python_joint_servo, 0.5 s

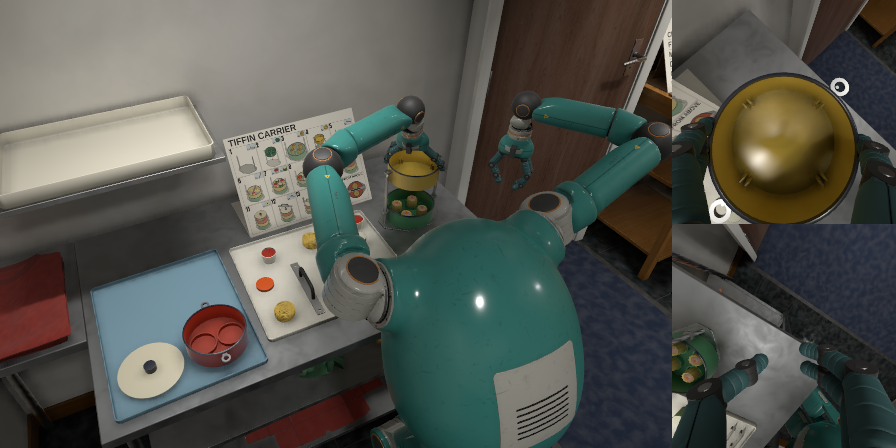R joints 102 114 -70 122 -70 89 -2, 370 -398 981, 0 0 -100, -81 -58 0, 34, tips 0 -26 145, 12 25 147, -12 26 147. L joints 124 19 -71 69 -93 76 -58, 540 -192 999, 26 -30 -92, -73 -68 1, 126, tips 0 83 141, 12 -79 143, -12 -81 142. Torso joints 410. Base. Camera -517 538 1844, 69 -31 -65, -42 -91 -1
right.servo_j([1.787, 1.984, -1.229, 2.138, -1.227, 1.552, -0.030])
right.gripper.move(0.034)
right.move_thumb(0.000, -0.026, 0.145)
right.move_index(0.012, 0.025, 0.147)
right.move_middle(-0.012, 0.026, 0.147)
left.servo_j([2.165, 0.331, -1.245, 1.207, -1.626, 1.326, -1.013])
left.gripper.move(0.126)
left.move_thumb(0.000, 0.083, 0.141)
left.move_index(0.012, -0.079, 0.143)
left.move_middle(-0.012, -0.081, 0.142)
torso.move(0.410)
base.move(0.000, 0.000, 0.000)

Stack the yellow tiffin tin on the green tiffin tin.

right.move_index(0.012, 0.025, 0.146)
left.servo_j([2.154, 0.332, -1.256, 1.224, -1.643, 1.310, -1.000])
left.move_thumb(0.000, 0.057, 0.149)
left.move_index(0.012, -0.062, 0.149)
left.move_middle(-0.012, -0.057, 0.150)
